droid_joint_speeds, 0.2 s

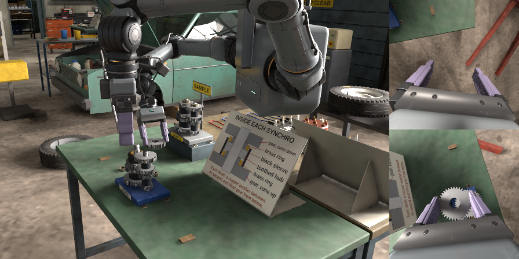R joints 85 59 -96 122 -60 12 -130, 372 -148 222, -12 49 -86, 97 24 0, 70. L joints 144 40 -139 95 -78 38 131, 500 343 446, 0 0 -100, 0 100 0, 94. Torso joints 552. Base. Camera 529 1132 732, -22 -92 -34, -97 22 1

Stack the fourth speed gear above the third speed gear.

[0.03, 0.32, 0.06, -0.33, -0.05, 0.16, -0.10, 0.36, 0.00, 0.00, 0.00, 0.00, 0.00, 0.00, 0.00, 0.00, 0.000, 0.000, 0.000, 0.00]
